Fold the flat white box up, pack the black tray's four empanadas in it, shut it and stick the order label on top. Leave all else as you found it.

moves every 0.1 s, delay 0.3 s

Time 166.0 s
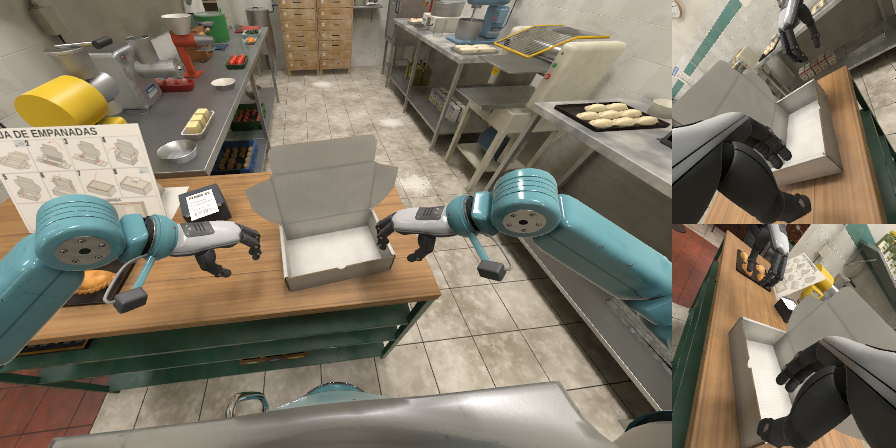C550 R532598314491599506413490549044t515517624i521576626m505577625e618575269 L452598306508599507424510436045t515483625i521423625m504423625e382583245

B500505501
R500500500 B501511502
B501519503
B501527504
B502534506
B502540507
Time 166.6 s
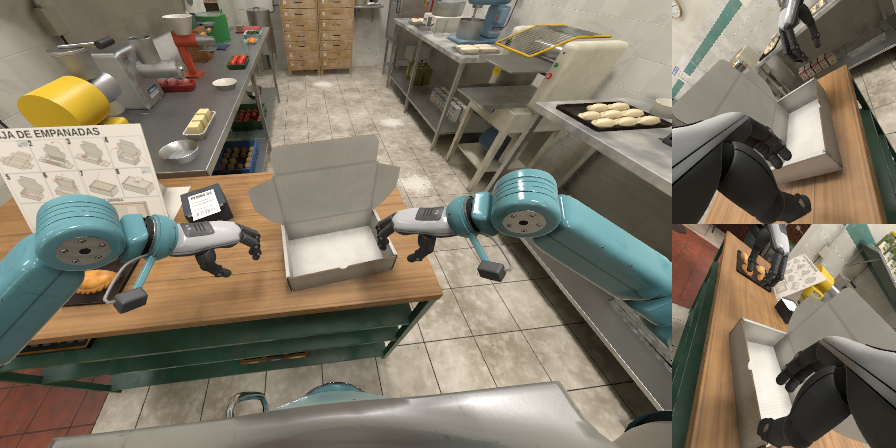C550 R532598314491599506413489549044t515517624i521576626m505577625e616575269 L452598306508599507424510436045t515483625i521423625m504423625e380583245

B502546507
B503552508
B503557509
B503561510
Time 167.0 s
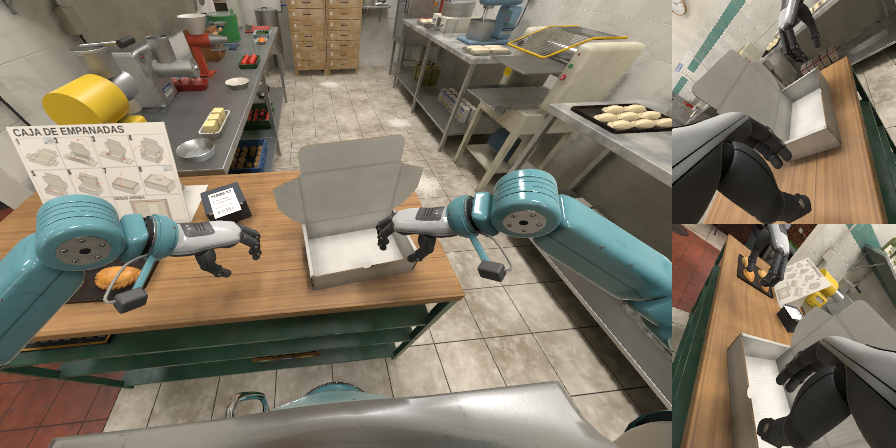C550 R532598314491599505413489549044t515517624i521576626m505577625e615575269 L452598306508599507424510436045t515483625i521423625m504423625e379583244

B503564511
B503567511
B503569511
B503570512
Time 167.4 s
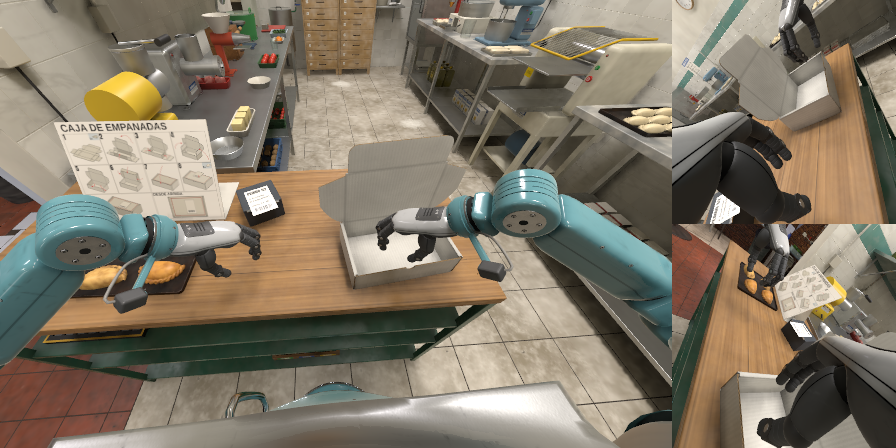C550 R532598314491599506413490549044t515517624i521576626m505577625e614575269 L452598306508599507424510436045t515483625i521423625m504423625e378583244

B504571512
B504571511
B503570511
B503568511
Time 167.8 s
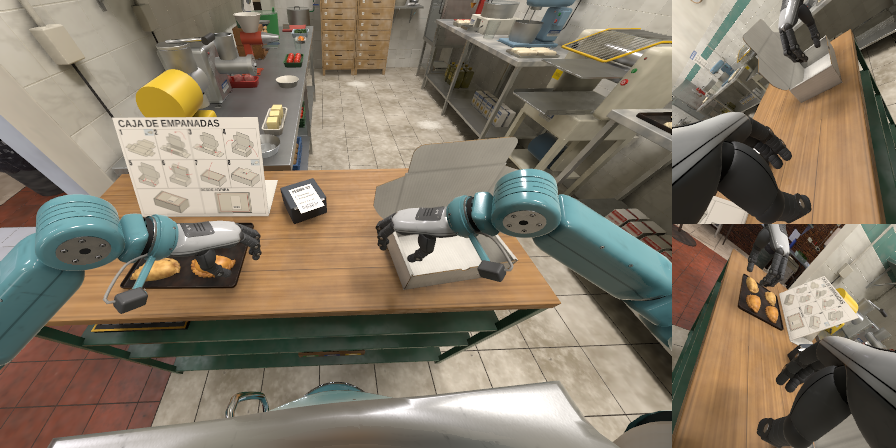C550 R532598314491599506413490549044t515517624i521576626m505577625e614575269 L452598306508599507424510436045t515483625i521423625m504423625e378583244

B503565511
B503562510
B503558510
B503554509
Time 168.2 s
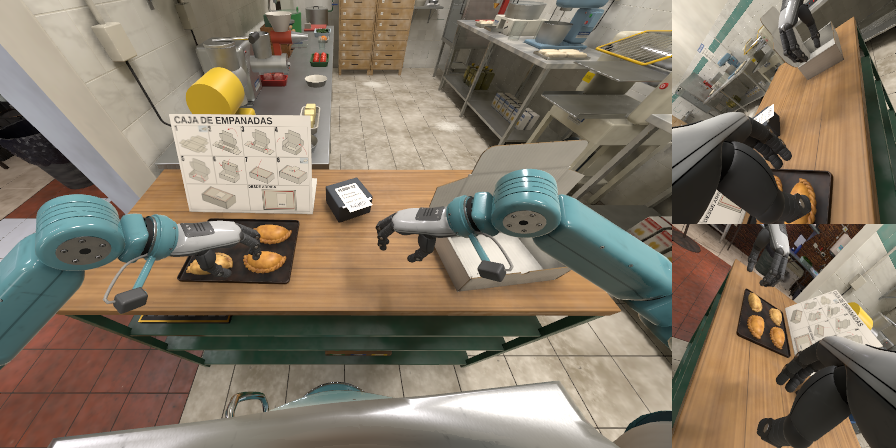C550 R532598314491599506413490549044t515517624i521576626m505577625e615575270 L452598306508599507424510436045t515483625i521423625m504423625e379583244

R501500500 B502548508
B502542507
B502536506
B502530505
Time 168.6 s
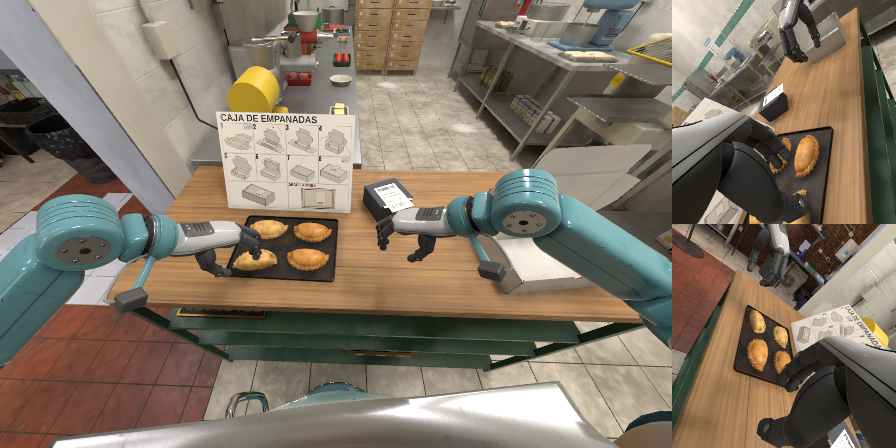C550 R532598314491599506413490549044t515517624i521576626m505577625e616575269 L452598306508599507424510436045t515483625i521423625m504423625e380583244

B501523504
B501516502
B500508501
hold
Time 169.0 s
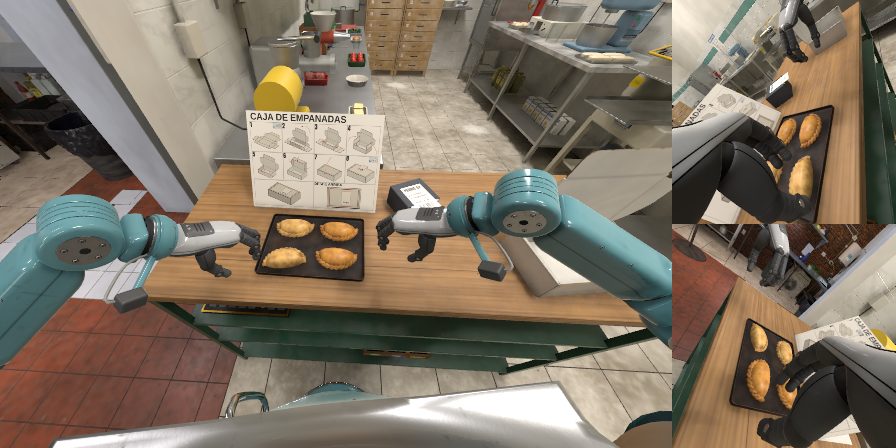C550 R532598314491599506413490549044t515517624i521576626m505577625e618575269 L453598306508599507424510436045t515483625i521423625m504423625e381583244

hold
hold
hold
hold
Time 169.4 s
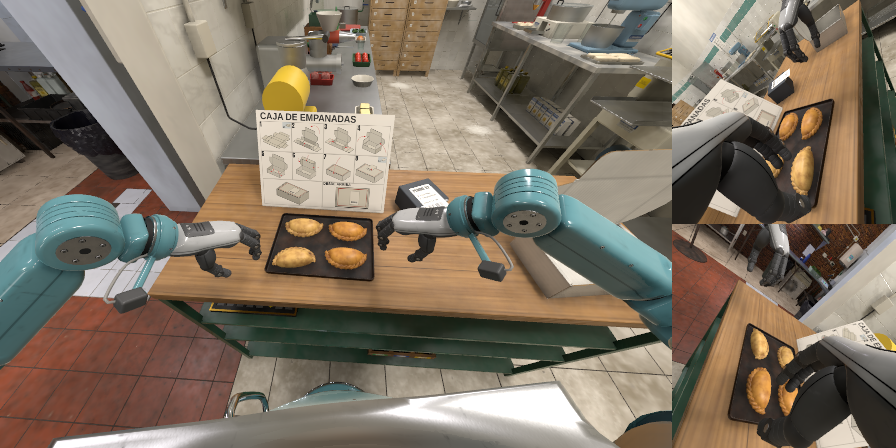C550 R532598314491599506413490549044t515517624i521576626m505577625e618575269 L452598306508599507424510436045t515483625i521423625m504423625e382583245

L503502512499495500500t500505500i500495500m500495500
L507505527498489501500t500510500i500490500m500490500
L511510545496481502500t500513500i500487500m500487500
L515512559495475503500
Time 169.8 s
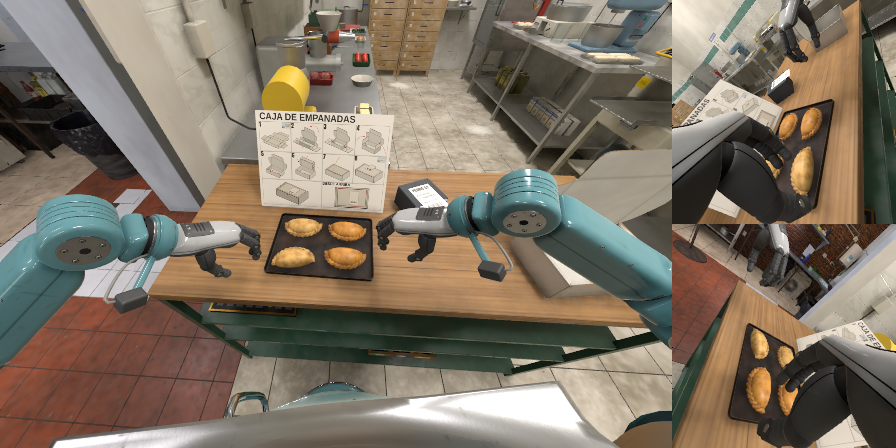C550 R532598314491599506413490549044t515517624i521576626m505577625e618575269 L452598307508599507425510435045t515483625i521423625m504423625e383584246

L517513567495472503500
L517514569495471503500
L517514568495471503500
L516513565496473503500
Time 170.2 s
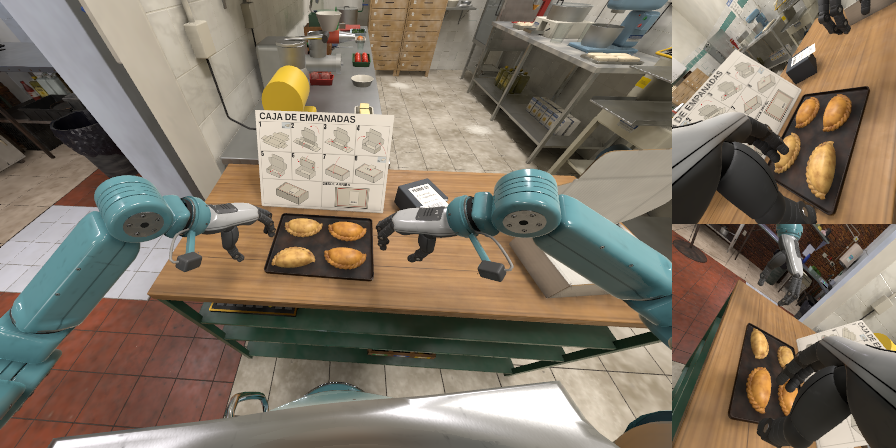C550 R532598314491599506413490549044t515517624i521576626m505577625e618575269 L457602327504600502447503415071t515496625i521410625m504410625e399588265

L513510552497478503500
L508507536498484502500
L504504518500492501500
hold
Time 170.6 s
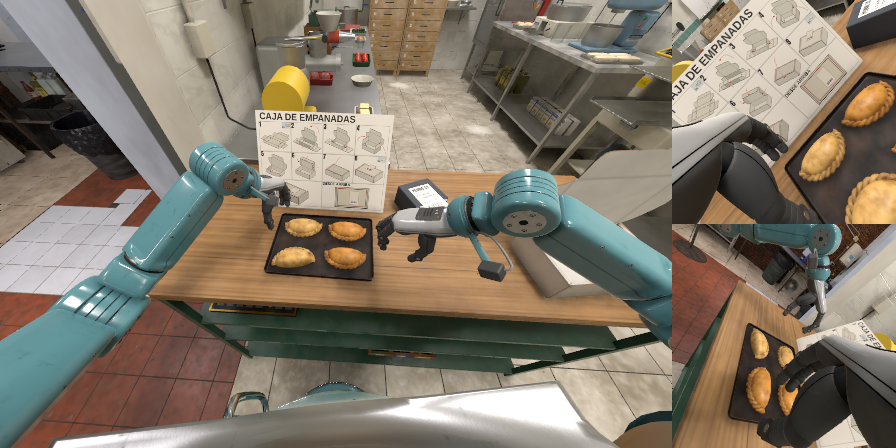C550 R532598314491599506413490549044t515517624i521576626m505577625e618575269 L464608355500600494484494402073t515497625i521410625m504409625e419584282

L500500501
hold
L501502500
L506511499500499500500
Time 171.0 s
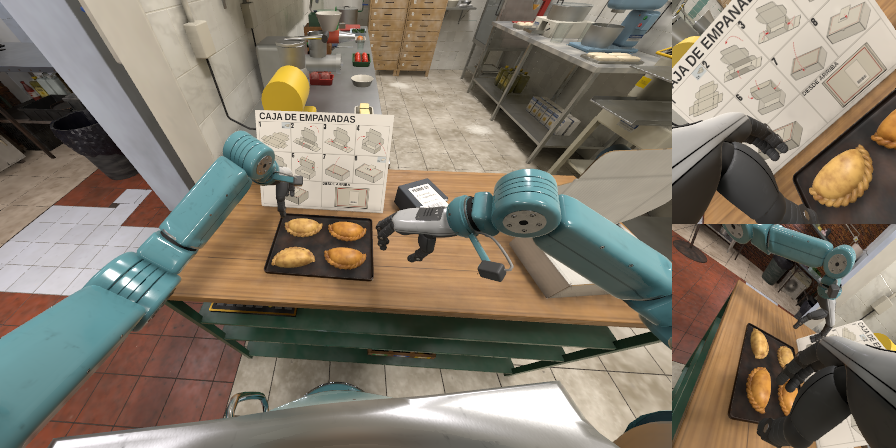C550 R532598314491599506413490549044t515517624i521576626m505577625e618575269 L465609361500600493494493400073t515497625i521410625m504409625e423582285

L513522499
L518532499
L519536499
L513534498
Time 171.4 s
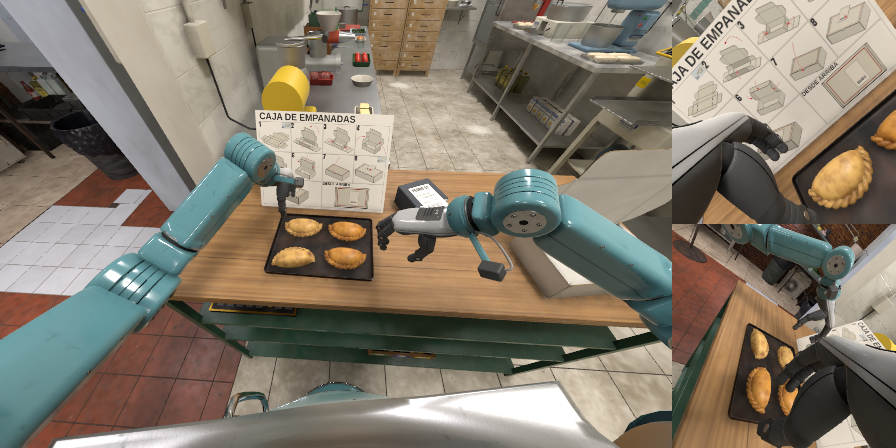C550 R532598314491599506413490549044t515517624i521576626m505577625e618575269 L467612361500600493495493400073t515497625i521410625m504409625e425584284

L506529499
L501524500
L500519500
L500516500
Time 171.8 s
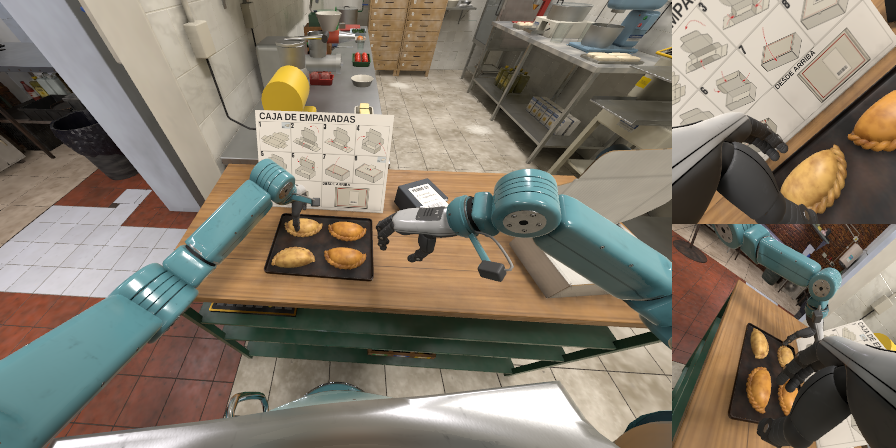C550 R532598314491599506413490549044t515517624i521576626m505577625e618575269 L473626361500600493495493400073t515497625i521410625m504409625e430588281

L500514500
L500508500
hold
L500502499
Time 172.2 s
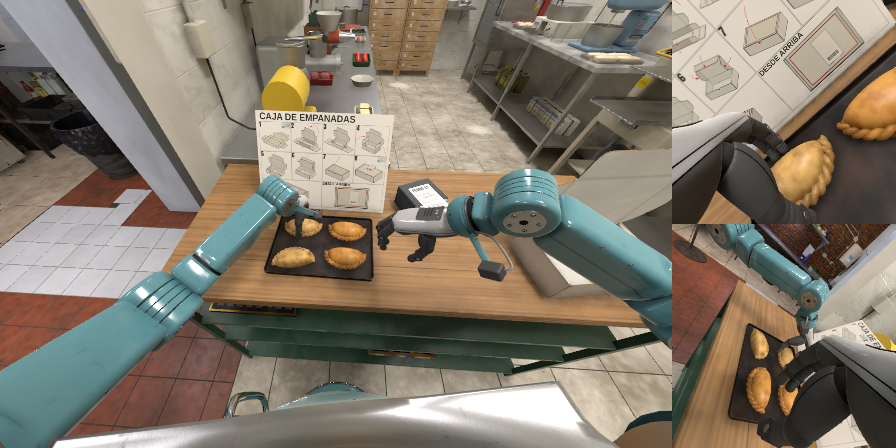C550 R532598314491599506413490549044t515517624i521576626m505577625e618575269 L474635361500600493495493400073t515497625i521410625m504409625e431590280

Lm500499500
Lt500498499i500504500m500503500
Lt500493499i500510500m500509500
L500501500t500489500i500513500m500512500
Lt500487500i500513500m500512500
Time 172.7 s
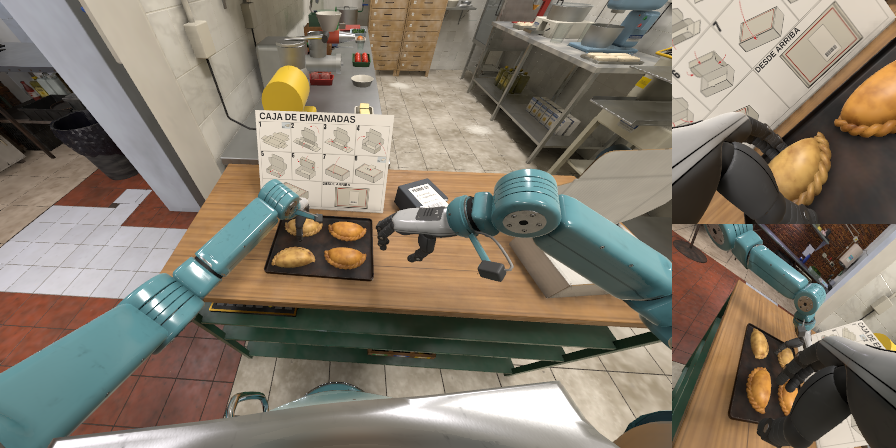C550 R532598314491599506413490549044t515517624i521576626m505577625e618575269 L474635361500600494495494400072t515497624i521410625m504410625e431591280

Lt500487500i500512500m500512500
Lt500501500i499500500m500501500
Lt500497500i500501500
Lt501492499i500503499m500499499
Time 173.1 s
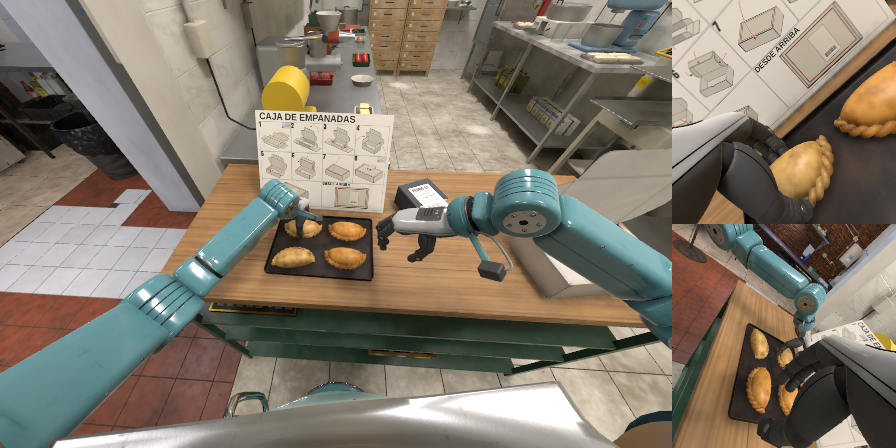C550 R532598314491599506413490549044t515517624i521576626m505577625e618575269 L474635361500600493495493400051t515488624i521422625m504422625e431590280

Lm500501500
Lt501491499i500506499m500504499
hold
Li500507500
Lt500492500m500504500
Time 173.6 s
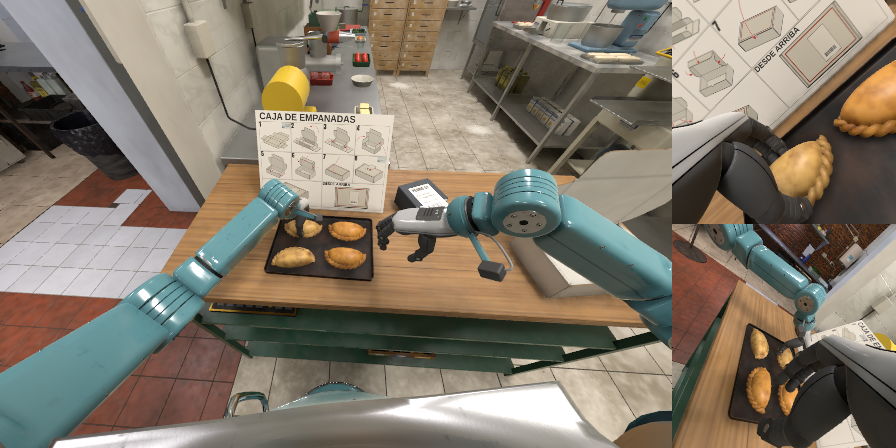C550 R532598314491599506413490549044t515517624i521576626m505577625e618575269 L474636361500600493495493400050t515486624i521422625m504421625e431590280

hold
hold
L500502499t500491499i499507499m500504499
hold
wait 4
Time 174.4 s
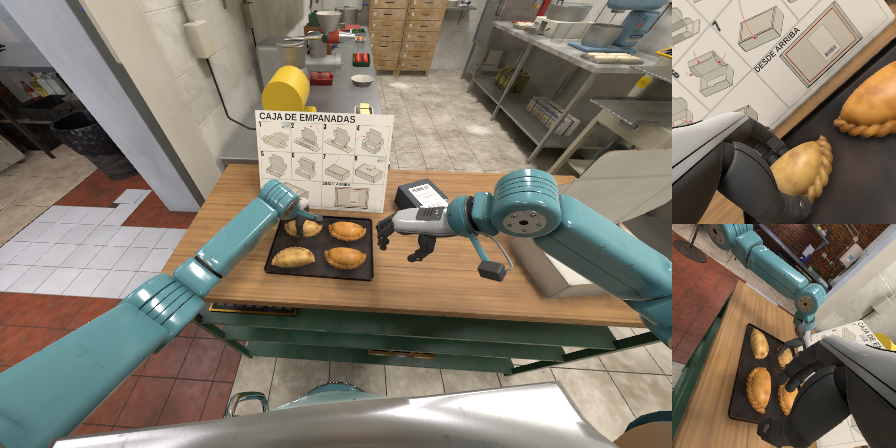C550 R532598314491599506413490549044t515517624i521576626m505577625e618575269 L474636361500600493495493400045t515484624i521424625m504424625e431590280

L500501500
L500500500
L500499500
hold
L500498500
L500497500
Lt500491499i500506499m500503500
L500497501
hold
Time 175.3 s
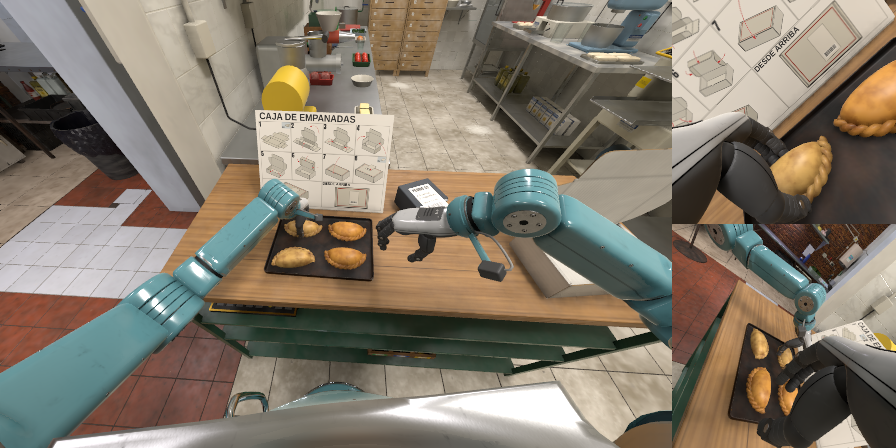C550 R532598314491599506413490549044t515517624i521576626m505577625e618575269 L474635361500600493495493400044t515484624i521425625m504424625e431590280

L500498500
L500498500
L500498500
L500497500
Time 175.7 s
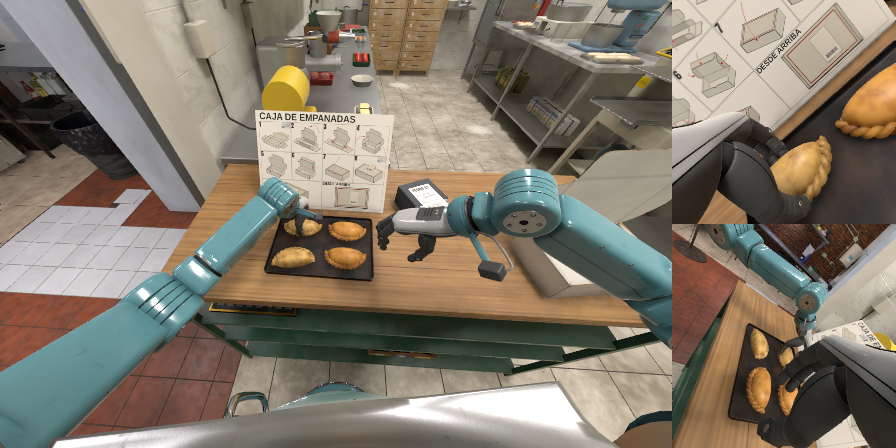C550 R532598314491599506413490549044t515517624i521576626m505577625e618575269 L474634361500600493495493400044t515483624i521425625m504425625e431590280

L500497500
L500496500
L500493500
L500487500
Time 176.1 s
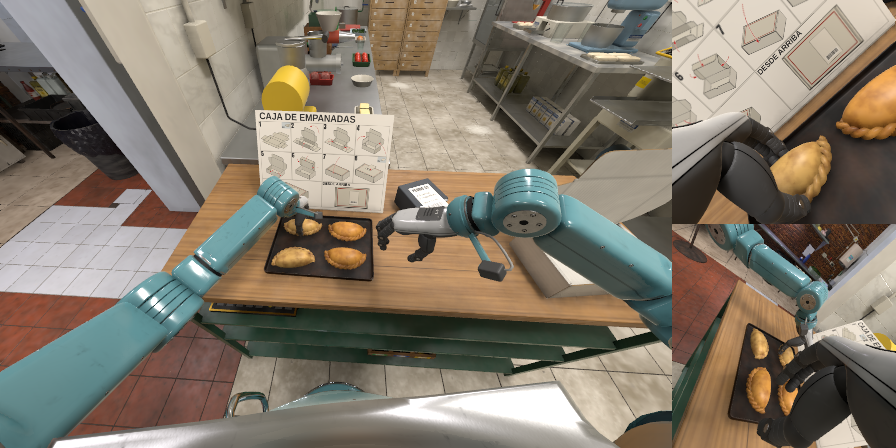C550 R532598314491599506413490549044t515517624i521576626m505577625e618575269 L474633361500600493495493400043t515483624i521425625m504425625e431590280

L500481500
L500473500
L500466499
L499462496
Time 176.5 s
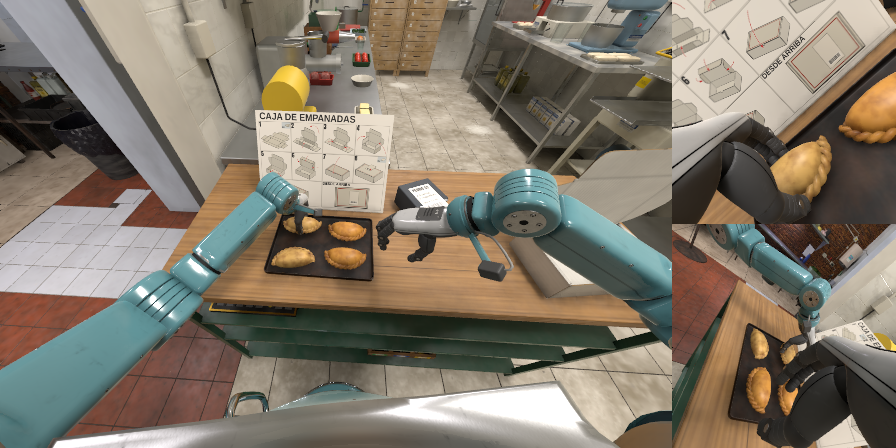C550 R532598314491599506413490549044t515517624i521576626m505577625e618575269 L474629361500600493495493400043t515483624i521425625m504425625e430589281

L496464490500501500500e489491505
L490469477502509499500
L484476462503518498500
L478483449504524498500
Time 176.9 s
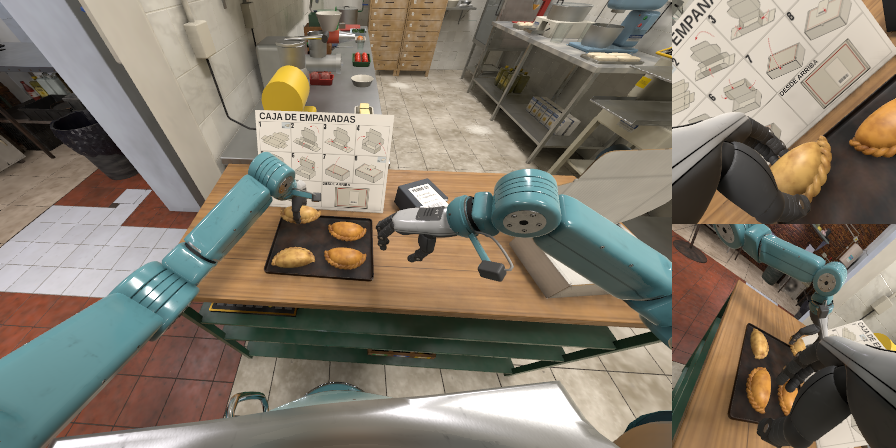C550 R532598314491599506413490549044t515517624i521576626m505577625e618575269 L473615360500600493495493400043t515483624i521425625m504425625e428585283

L476486442504526498500
L475487439504527497500
L475487439504527497500
L476488441504526498500
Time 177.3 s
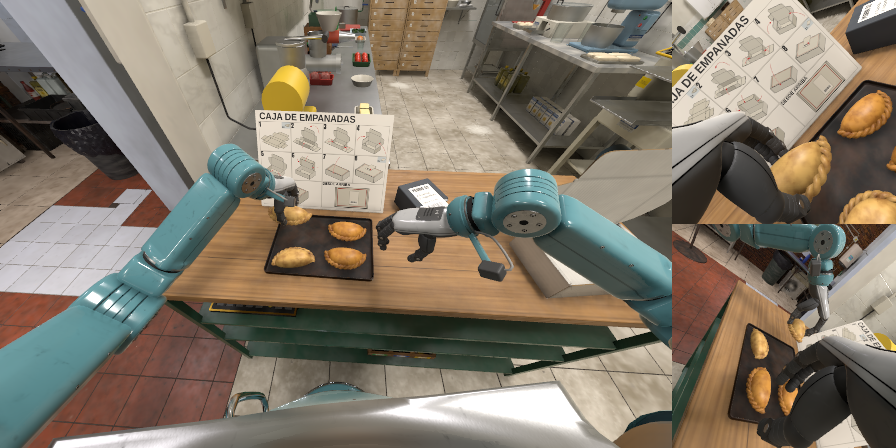C550 R532598314491599506413489549044t515517624i521576626m505577625e618575269 L466605343501600499469499405043t515483624i521425625m504425625e409589272

L478489445504524498500
L483491457503519498500
L488493470502514498500
L494497485
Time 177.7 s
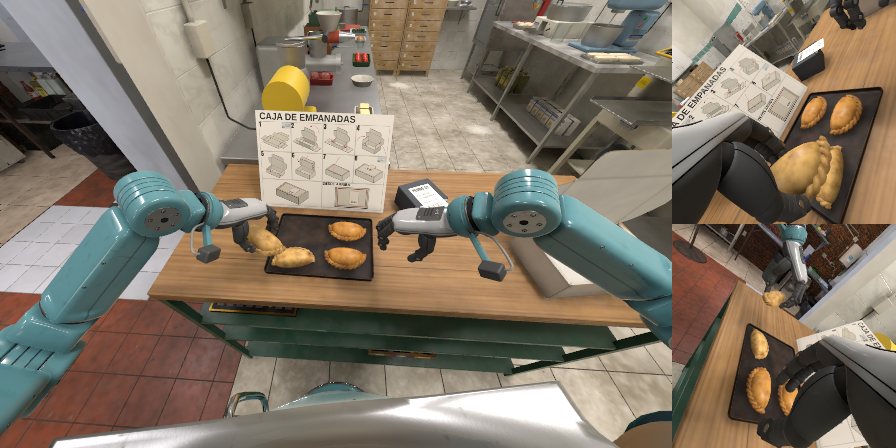C550 R532598314491599506413489549044t515517624i521576626m505577625e618575269 L456600318505600505436507424043t515483624i521425625m504425625e389587253

L498499495
hold
hold
R495503512499510499500t500497500i500503499m500502500
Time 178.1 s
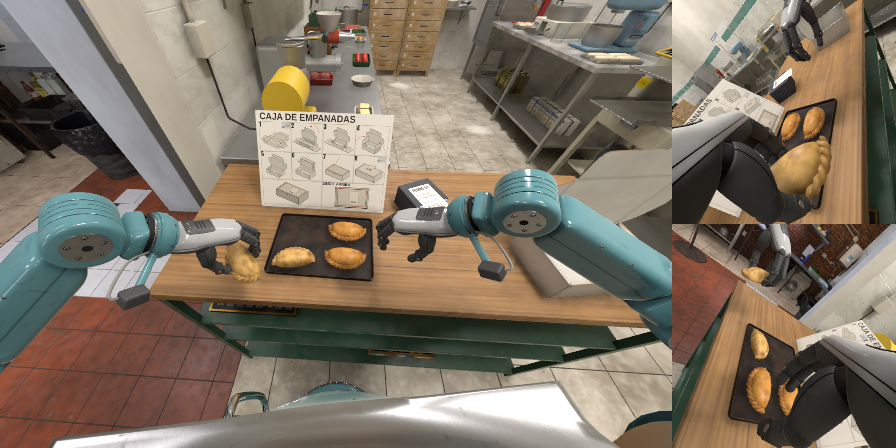C550 R532598314491599506413490549044t515517624i521576626m505577625e618575269 L452598307508599507424511435043t515483624i521425625m504425625e382583245

R490507525497520499500t500492500i500509499m500508500
R485510538496529498500t500486501i500514500m500513501
R483511545495535498500t500488500m500511500 L500500501500501500500
R482512548495538498500 L500500500
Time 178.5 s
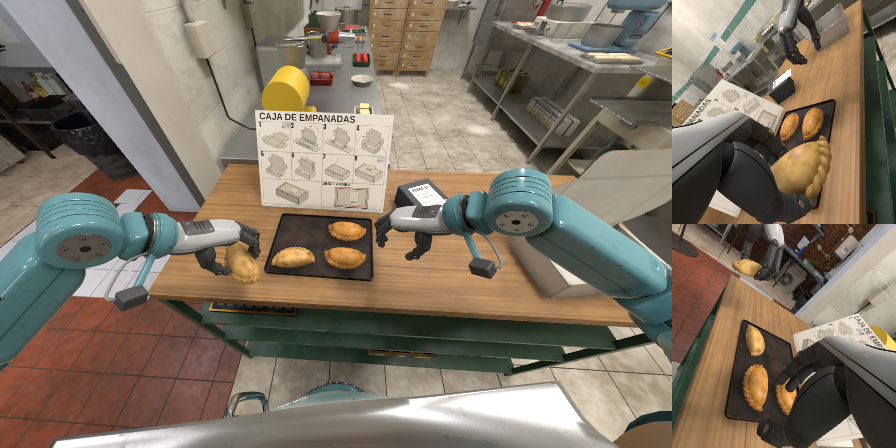C550 R530599319493600505421491561050t515515624i521579625m505580625e614578273 L452597307508599507424510435043t515483624i521425625m504425625e382583245

R482513548495539497500
R481513548495539497500t500499500
R482512547496538497500
R485510541497532497500
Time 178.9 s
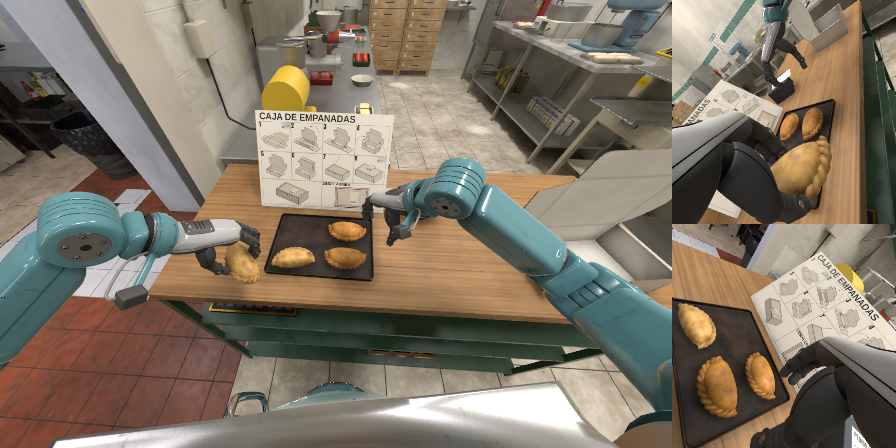C550 R523604338497600499463500593072t515503624i521590626m505590625e593586286 L452598307508599507424510436043t515483624i521425625m504425625e382583245

R488508531497525498500
R494505517499515499500 L500500500
R498502506
hold
